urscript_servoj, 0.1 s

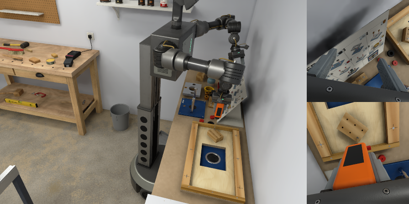R joints 95 15 -114 118 -66 -6 91, 413 -107 219, -1 3 -100, -98 -17 0, 42. L joints 95 59 -84 139 -72 -11 -49, 458 256 370, 39 -31 -87, -62 -78 0, 80. Torso joints 931. Base. Camera 482 -1335 1064, -32 76 -56, 91 41 2
servoj([1.6556, 0.2553, -1.9861, 2.0624, -1.1521, -0.1095, 1.5904]) # right
rq_move(158) # right
servoj([1.6503, 1.0345, -1.4657, 2.4239, -1.2603, -0.1894, -0.8630]) # left
rq_move(71) # left
set_torso([0.931])
set_base([0.000, 0.000, 0.0000])

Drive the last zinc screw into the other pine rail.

servoj([1.6445, 0.2552, -1.9917, 2.0518, -1.1487, -0.1178, 1.5800]) # right
rq_move(181) # right
servoj([1.6485, 1.0325, -1.4664, 2.4196, -1.2595, -0.1903, -0.8657]) # left
